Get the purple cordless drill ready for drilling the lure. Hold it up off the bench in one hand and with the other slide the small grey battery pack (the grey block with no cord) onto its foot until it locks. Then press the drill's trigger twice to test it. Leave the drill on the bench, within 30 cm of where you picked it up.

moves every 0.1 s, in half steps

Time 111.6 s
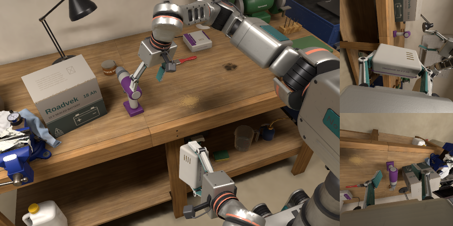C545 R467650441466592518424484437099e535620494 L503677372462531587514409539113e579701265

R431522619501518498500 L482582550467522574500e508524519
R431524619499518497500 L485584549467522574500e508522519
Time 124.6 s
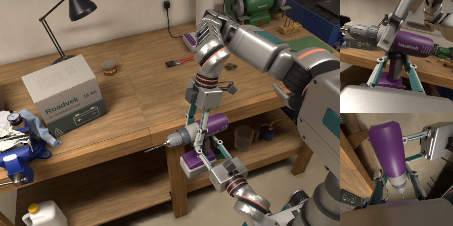C545 R506671396479595476543487410054e531629493 L514682399457496590590500544050e588716276

hold
hold
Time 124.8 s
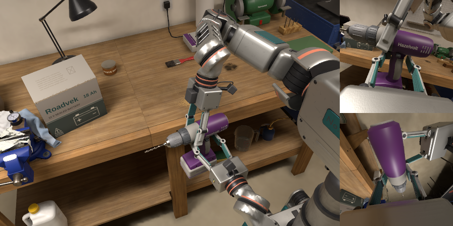C545 R506671396479595476543487411054e531629493 L514682400457496590590500543066e587716276

hold
hold
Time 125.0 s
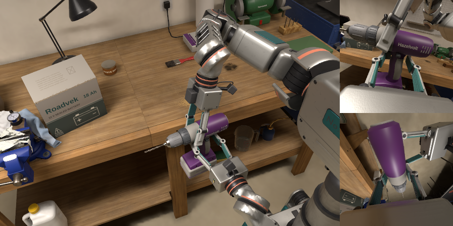C545 R506671396479595476543487411054e531629493 L514682400457496590590500543066e587716276

L501500498501500503472
hold
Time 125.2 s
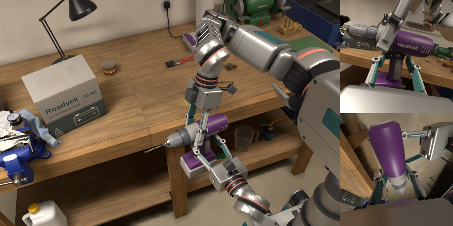C545 R506671396479595476543487411054e531629493 L514682400457495590590500543066e587716276

hold
L503498499500500500500
